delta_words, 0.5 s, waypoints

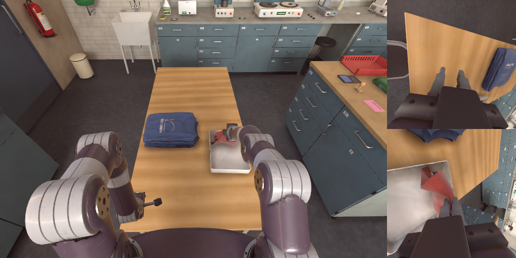R 204 785 681, 2 73 68, 3 -68 73, 9. L -235 825 297, -8 88 47, 1 -47 88, 31. Base. Head 0 48. Camera 1759, 0 74 67, 100 0 0

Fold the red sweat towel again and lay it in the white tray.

R left 6 down 26 near 15 tipnear 2 close 4 L right 0 B500500500
